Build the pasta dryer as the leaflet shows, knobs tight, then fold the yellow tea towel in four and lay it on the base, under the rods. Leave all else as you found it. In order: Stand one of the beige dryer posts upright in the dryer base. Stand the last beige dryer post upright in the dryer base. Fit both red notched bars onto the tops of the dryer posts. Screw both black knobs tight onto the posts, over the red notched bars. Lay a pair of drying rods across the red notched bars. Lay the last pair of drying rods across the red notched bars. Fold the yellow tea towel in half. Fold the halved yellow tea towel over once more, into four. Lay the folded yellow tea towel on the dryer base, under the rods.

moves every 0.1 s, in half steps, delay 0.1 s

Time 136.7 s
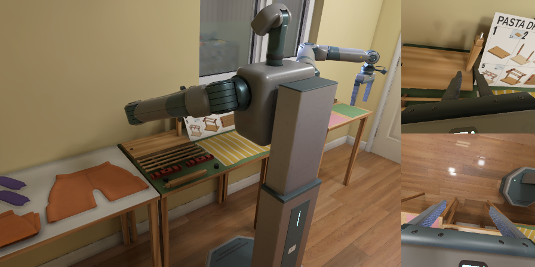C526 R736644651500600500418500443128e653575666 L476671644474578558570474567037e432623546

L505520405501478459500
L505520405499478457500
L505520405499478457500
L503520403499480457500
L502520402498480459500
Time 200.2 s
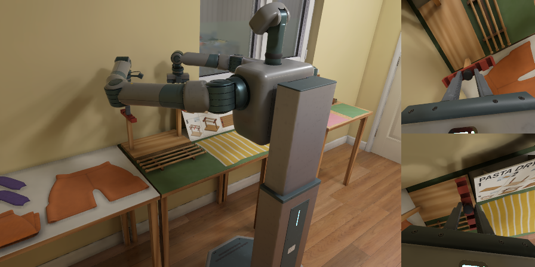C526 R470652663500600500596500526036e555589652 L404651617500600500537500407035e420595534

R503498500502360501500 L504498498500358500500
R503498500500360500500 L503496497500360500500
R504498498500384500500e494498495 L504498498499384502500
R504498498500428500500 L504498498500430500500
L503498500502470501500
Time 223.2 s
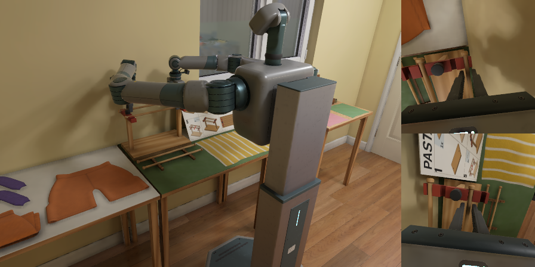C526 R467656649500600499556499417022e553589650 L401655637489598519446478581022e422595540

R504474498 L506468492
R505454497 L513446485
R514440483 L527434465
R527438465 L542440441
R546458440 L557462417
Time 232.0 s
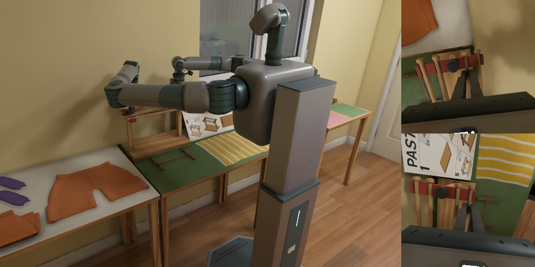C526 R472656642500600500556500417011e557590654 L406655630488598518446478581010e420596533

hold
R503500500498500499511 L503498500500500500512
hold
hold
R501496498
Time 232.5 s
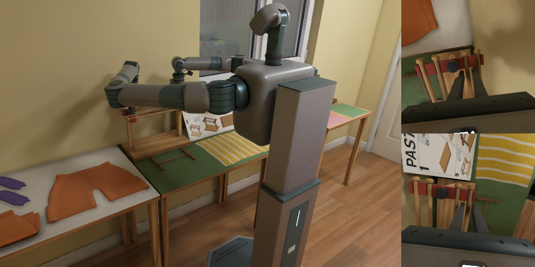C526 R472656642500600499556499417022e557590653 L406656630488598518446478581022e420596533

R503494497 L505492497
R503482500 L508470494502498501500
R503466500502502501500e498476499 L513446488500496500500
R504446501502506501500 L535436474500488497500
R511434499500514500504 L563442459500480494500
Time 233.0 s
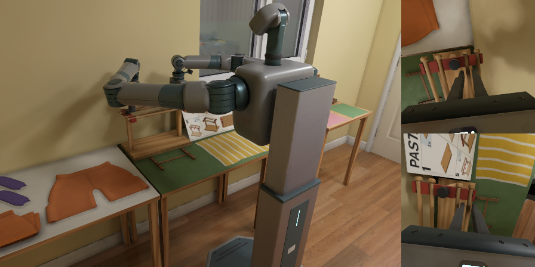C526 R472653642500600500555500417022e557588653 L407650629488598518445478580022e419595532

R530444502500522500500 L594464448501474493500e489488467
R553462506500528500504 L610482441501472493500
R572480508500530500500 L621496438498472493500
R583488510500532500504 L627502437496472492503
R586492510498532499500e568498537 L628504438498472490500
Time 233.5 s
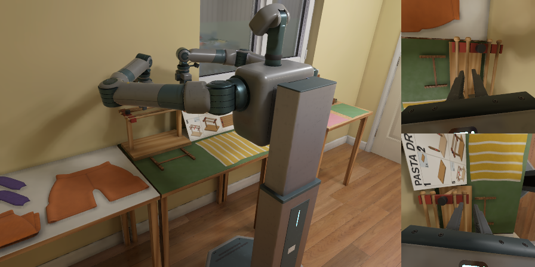C526 R480644643500600500540500408033e563583657 L427645618489598517430480568024e417592525

R587494511498532499504e574500537 L627504437499470492504
R586494510498532499500e572496532 L625504436499470492500
R586496510498532499503 L627504434498470493505
R582500512498532499500 L628506436496470492500
R578504514498532499500 L628504439496472492505
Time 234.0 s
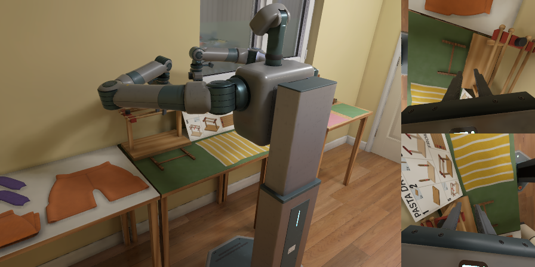C526 R498643646500600500516500401040e580582665 L453646604490598514415484551034e417594523

R574512515500532500500 L629508444496470492500
R569520517500532500503 L631514451496470492504
R565528519500532500500 L633522464496468492500e526502575
R558536521498532499500 L636530476496468492500e533494588
R553544524498532499500 L633540492498468493500e547504603
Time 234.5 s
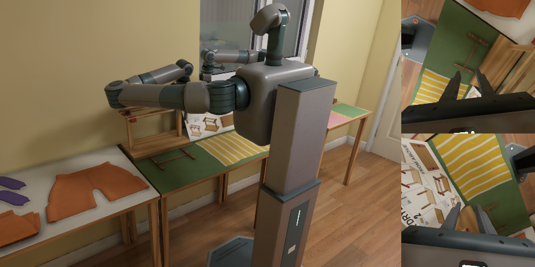C526 R513647650499600500492500400043e595585670 L480649594492599511405489531043e420597533

R546554526498532499500 L630548505498470493500e559528610
R541560529500532500500 L626554518498470493500e566542611
R538566530501534498500 L623556526498470493500e574550608
R535566530501532498500 L620558531497470495500e581558603
R535566530500532500500 L619558530497470495500e587556595
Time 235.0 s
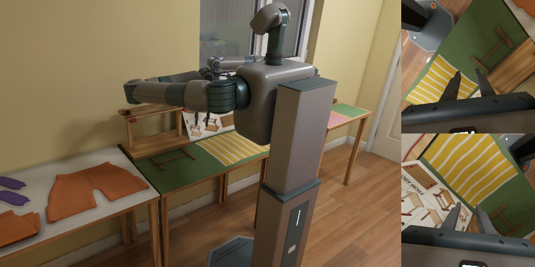C526 R522659656500600499468499405043e605591672 L507660597494600508401494508043e432601557

R534566528500532500500 L619558530500472494500e587530589
R536568528500532500500 L619558530500472494500e588524582
R536568528500532500500 L619558530500472494500
R535568530502532501500 L619560530498470496500
R532568530502532501500 L617560532498470496500
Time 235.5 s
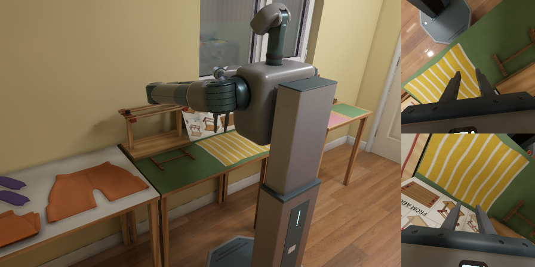C526 R530674663500600499447499415043e613599672 L533673604496600505401497487043e452609577

R532568530502532501500 L617558532498470496500
R534568528500532500500 L616558530500472494500
R532566527501532498500 L616558530500472494500
R530566526501532498500 L616558530500472494500
R526564522501530498500 L614560529498470496500
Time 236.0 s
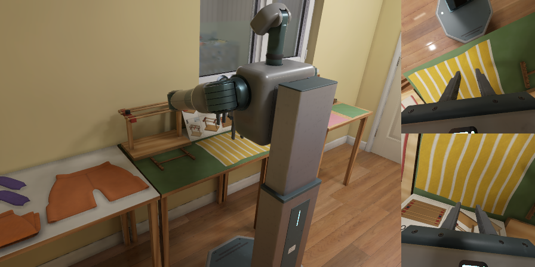C526 R537689670500600499428499431043e621608671 L558686612498600502406499465043e476622588

R520560517500528500500e511528493 L600562525500472497500e596544516
R512552508502524501500 L581562522500474497500
R506540502502518501500 L552558513500480497500
R501528498502512501500 L526548506500486497500
L508530499501492498500
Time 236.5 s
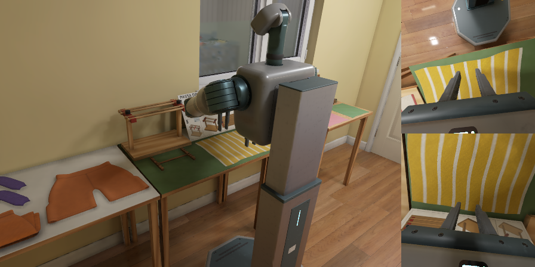C526 R541701673500600499417499445043e623613669 L576699617499600500414499448043e495632591

R498504499 L501514498501496498500
L500502497
R500498497
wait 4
R497498495 L495498496
hold
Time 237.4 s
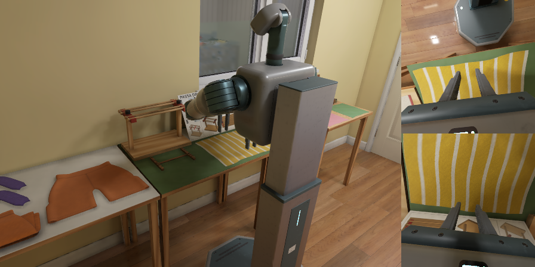C526 R541703673499600500416499446043e623615669 L577702617500600500416500446043e497634590

hold
hold
hold
R498514499 L500516497
R500530500501500498500 L500534494
R500544500 L500548494
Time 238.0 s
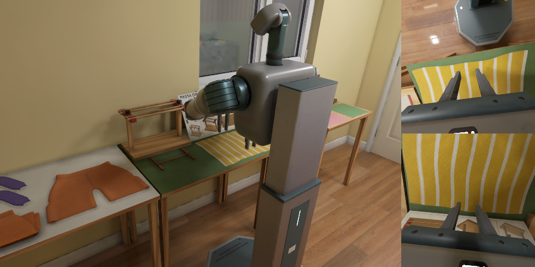C526 R540703672499600500416499446043e623615669 L577703617500600500416500446043e496635590

R500546500 L500550497
R500538497 L500542497
R500528497 L500530497
R500514497 L500516497
hold
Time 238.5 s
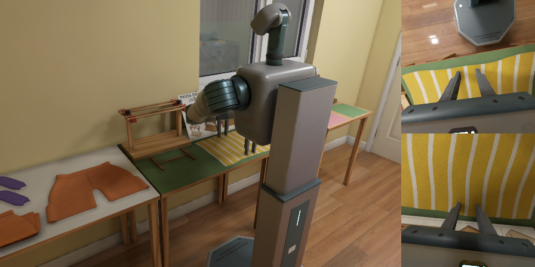C526 R540712673500600500416500446043e621620667 L577712616500600500416500446043e497640587

hold
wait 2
R501502498
R501502498500500500492 L500502497500500500492
R503502500 L501502498
R506502502500500500492 L504502501
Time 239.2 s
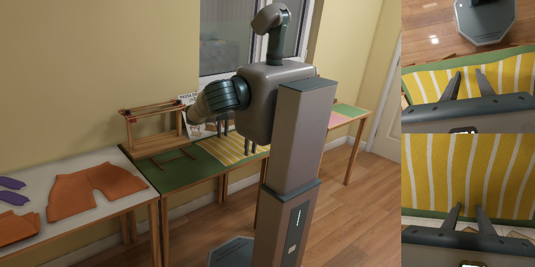C526 R540713673500600500416500446036e621620667 L577713616500600500416500446043e497640587

R507502504 L506502502500500500492
R510502503500500500492 L507502504
R510502503 L507502504500500500492
R510502503501500498492 L509502502
L507502501500500500492
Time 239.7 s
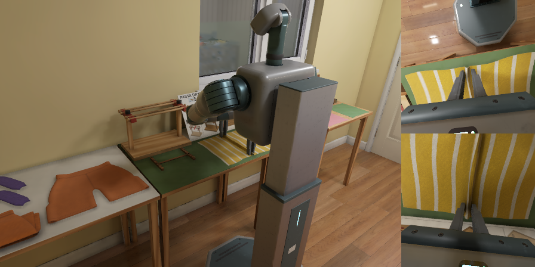C526 R541713673500600500416500446020e622620667 L578713617500600500416500446019e499640587

R504498501501500498495 L503498500
R503476500 L501476498501500498495e496484507
R504448501501500498497 L503446500e493470515
R509414502503500497500e507450514 L512414502504500495497e492460519
R516392503505498494500 L519394503506498492500e493456520
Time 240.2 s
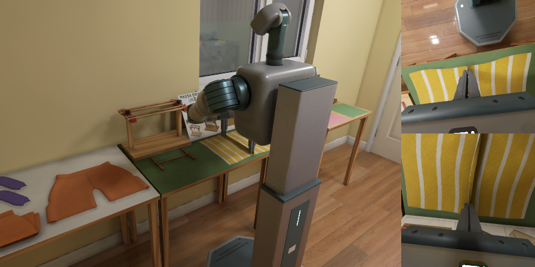C526 R542710674501600500416501446002e623618668 L578710618500600500416500446003e499638589

R529382506509498489500 L530384507508498488500e495454522
R538378511513498485500 L539378512510498485500
R544378513516498482500 L547378516511500481500
R547378516517498480500 L551378517514500480500
R548382515517498480500 L550384516514500480500
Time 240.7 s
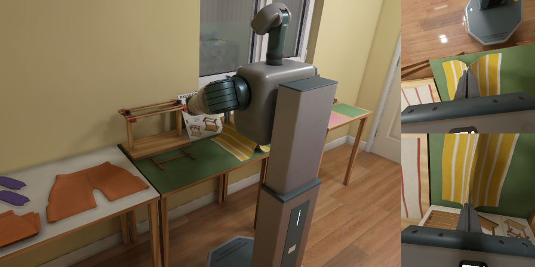C526 R548686676508599508417511446002e627604671 L585686620509599506417511446002e498628593

R545388515516500482500 L548390515514498480500
R538408511513500485500e499446504 L538412511511498483500
R528432508509500487500 L528434508508500488500
R515462504 L515462504504500493500
R507482501 L507482501
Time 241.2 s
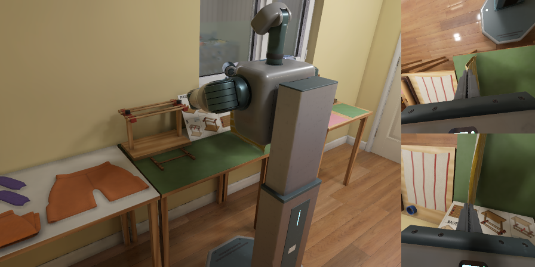C526 R557665680519597518419526447002e629592672 L594665624521597515420526447002e500621596

hold
hold
hold
hold
hold
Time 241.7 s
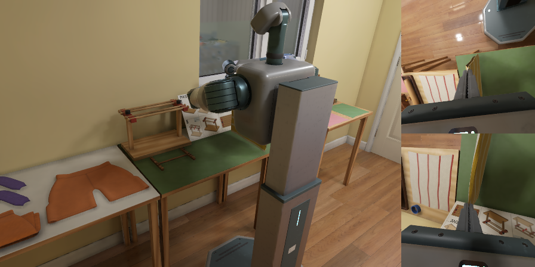C526 R558663680521596519420528447002e628591672 L595662624523596515420528447002e500621597

hold
hold
R482510487503500500500 L485510487503500497500
R467524477505500497500 L468524476504500495500
R452538467508498494500 L452538467506500492500
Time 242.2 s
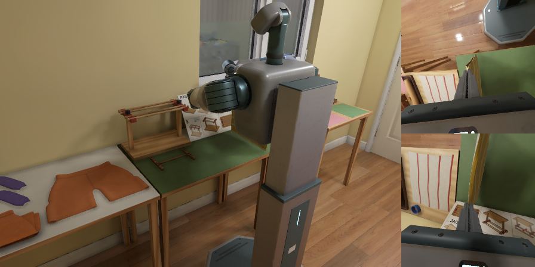C526 R558663680521596519420528447002e628591672 L595663624523596515420528447002e500621596

R443546462511498491500 L443546462506500490500
R440558457513498488500 L438558458509500487500
R437568454516498485500e378526489 L437568454511502481500e393572422
R434574451518498481500e361518481 L435574453514502478500
R431576452521496478500e346508471 L434576451515500476500
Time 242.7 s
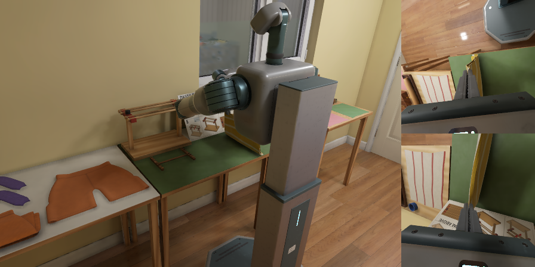C526 R546674672528593526423538449002e609598672 L583674617531593521423538449002e482633586

R431576452521496478500e343518459 L431576452516500475500
R431574455521496478500e348532447 L432576450516500475500
R432574453521498478500e347540433 L432576453516500475500
R432574453521498478500e347542420 L434576451516500475500
R432574453521496478500e361552411 L432576453518500476500
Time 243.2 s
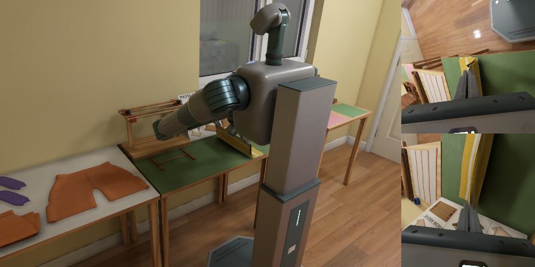C526 R531691663542582540432557454002e577602663 L569691607547582531431557455002e459650558

R434570454520496480500e371564401 L432574453518500476500
R443562459518496481500 L443562459517500477500
R455548467517496483500 L455550467514500478500
R467532477516496485500 L470532477511500481500
R479520485512496486514 L479520485510500485514
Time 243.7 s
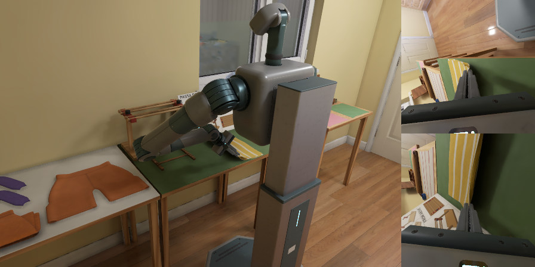C526 R518706654553568551443573463002e550615643 L555705598561568540443573463002e444656525

R488510490 L487510491
R491504492 L489506491504500495500
R486500488 L486502488
R480498483 L480498483
R474484481 L474486481
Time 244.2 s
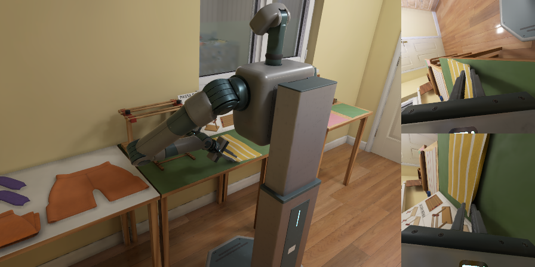C526 R514709651556561555448578466016e544620634 L551708595566562543448579466016e440655516

R474470481497498500500 L474472481502502504500e470464493
R488454490487490500500 L482464487505510515500e473460519
R503448497477484499500 L494464495508518525500e481462544
R510460503479486497500 L503476500506516521500e491474542
R509478502487492500500 L506488500502510513500
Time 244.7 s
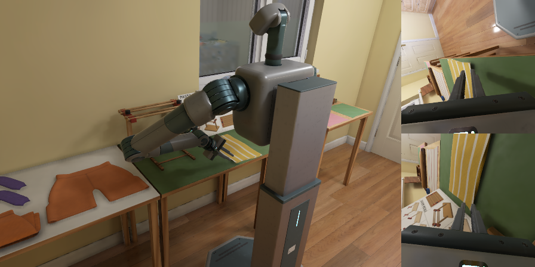C526 R509703648554564554451576459016e543615635 L546703592563565542442576471016e435648516

hold
L500498497
hold
hold
hold
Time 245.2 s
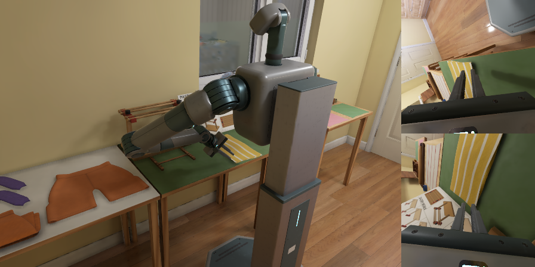C526 R510700648552567553452574453016e544612638 L546702592562568540437573474016e435647519

hold
R506498502 L507500501
R507500501 L507500501
hold
L504498501
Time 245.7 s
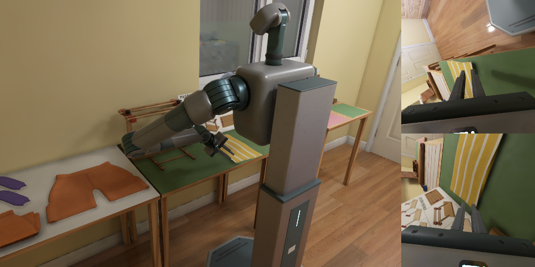C526 R511700649552567552452574453016e545612639 L547702592562568540437573474016e435647519

R503498500
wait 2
R523496507490488499503 L503490503505510512500
R542494515479476500507 L503482505507522522503
R561494523470468501500e577458579 L500480516508532531500
R567496526469466503503 L498488524505536531503
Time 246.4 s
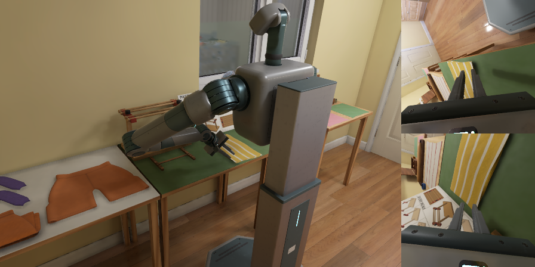C526 R512700649551568552454573449023e549610643 L547701592560569540434571477018e435646523

R570498523469464503500 L494496529504538529500
R568498521470464501503 L490500531502540528500
R570498520469464500500 L488500532501540527500
R570498523469466500504 L488500532501542527505
R571500521467466501500e605468553 L488500532501542527500e522410600
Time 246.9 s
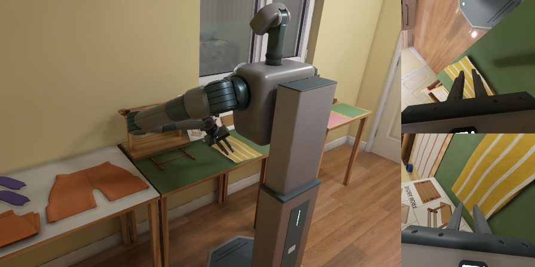C526 R527700655535581546473556422029e568602659 L545700599553581526416554503022e435631545

R570500520469466503503 L490500533501540527503
R570498520470464501500 L489498535502540528500
R568498519470464501504 L487498534502540528500
R568498519470464501500 L486498532502540528500
R569498517467464501500 L486498532502540525505
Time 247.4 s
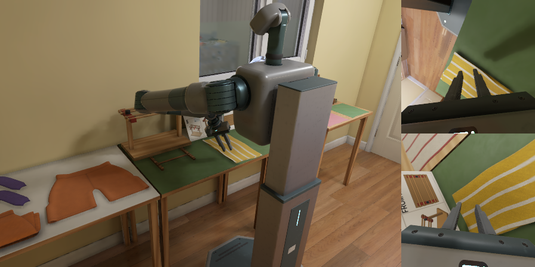C526 R542700660524591534496536407040e592595669 L543700606541590512412536530030e442614564

R568498513469464503500 L486498535502540525500
R567496504471464504504 L486498535501540527503
R562498489473462504500 L486498535502540528500
R555498476475462508500e588484501 L484498534502540528500
R546498458477460509500 L483498535504540527500
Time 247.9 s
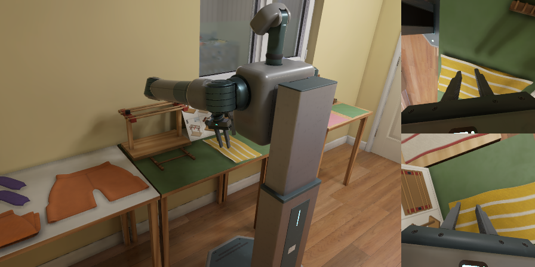C526 R557700662514597518521515403044e617591673 L540700614525597503420519556038e452603578

R541498446480460512500 L483496535502540525505
R537498437480462512500 L483496535502538525500
R533498439482466511500 L484496531502536523500e556470539
R526498448485474508500 L486496525502528520500
R520498462489480507500 L490496518501520514500
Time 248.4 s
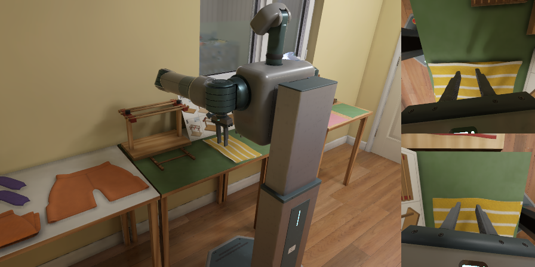C526 R565700653504600506546504411044e633590672 L536700621508600500435505576043e464595588

R509498477 L494498510502512510500
L496498502502506504500
hold
L500498497
hold
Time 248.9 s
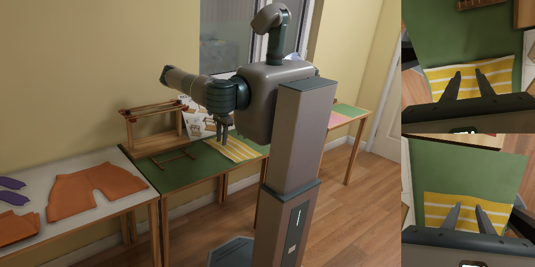C526 R568700647500600500555500417044e638590671 L535700625500600500445500584043e468593591

hold
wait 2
R498498496 L497498495
R497498495
L497498495
hold
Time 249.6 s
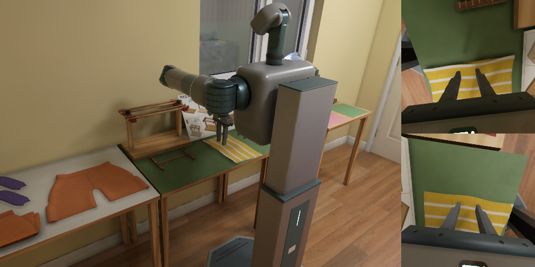C526 R568700647500600500555500417044e638590671 L535700625500600500445500583043e468593590

hold
R503518497500502500500 L498518499500502500500
R507540498 L498540499500504500500
R508558496500504500500 L497558497
R507562498500504500500 L497562500501504498500
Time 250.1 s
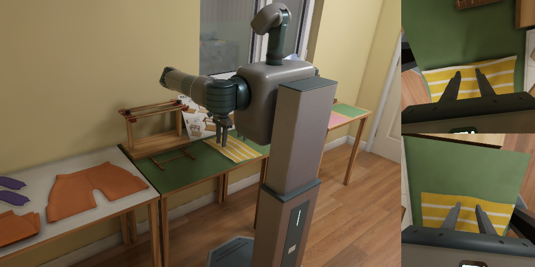C526 R569704647500600500554500416044e637592671 L534704625500600500446500584043e468595590

R504552498 L497552497
R503536497e487520500 L498538499
R500518497 L500520497
hold
R500504497
